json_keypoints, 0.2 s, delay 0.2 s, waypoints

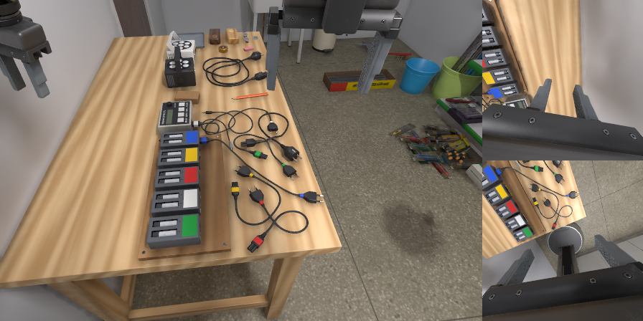R 451 -72 387, 0 0 -100, 0 -100 0, 110. L 543 436 299, -1 17 -99, 18 97 16, 40. Camera 129 6 573, 68 5 -73, 7 -100 0
{"right": {"points": [451.2, -71.6, 506.9, 451.2, -6.5, 386.9, 451.3, -136.5, 386.9]}, "left": {"points": [544.9, 415.5, 417.0, 548.8, 464.9, 303.7, 538.2, 406.8, 293.9]}}

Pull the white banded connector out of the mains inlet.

{"right": {"points": [451.2, -71.8, 507.0, 451.1, -6.8, 387.1, 451.2, -136.8, 387.0]}, "left": {"points": [635.5, 374.4, 383.2, 653.0, 442.6, 281.5, 627.7, 392.3, 261.1]}}
